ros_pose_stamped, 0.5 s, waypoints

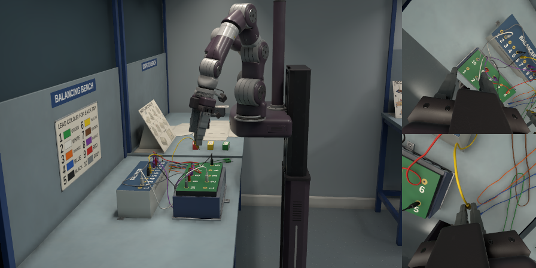R 298 7 177, 11 9 -99, 61 -80 -1, 11. L 246 445 339, 21 14 -97, 58 -82 1, 50. Base. Camera 59 1917 696, 11 -96 -24, -99 -11 -2
right_pose: {position: {x: 0.2982, y: 0.0074, z: 0.1769}, orientation: {x: -0.945, y: -0.319, z: -0.065, w: 0.025}}
right_gripper: {position: 0.0108}
left_pose: {position: {x: 0.2459, y: 0.4446, z: 0.3387}, orientation: {x: -0.945, y: -0.301, z: -0.124, w: 0.033}}
left_gripper: {position: 0.0502}
base: {forward: 0.0000, left: 0.0000, turn_left: 0.000}

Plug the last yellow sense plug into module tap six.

right_pose: {position: {x: 0.3491, y: 0.0936, z: 0.2077}, orientation: {x: -0.841, y: -0.449, z: -0.266, w: 0.145}}
right_gripper: {position: 0.0002}
left_pose: {position: {x: 0.2464, y: 0.4450, z: 0.3384}, orientation: {x: -0.945, y: -0.301, z: -0.124, w: 0.033}}
base: {forward: -0.0001, left: 0.0000, turn_left: 0.000}
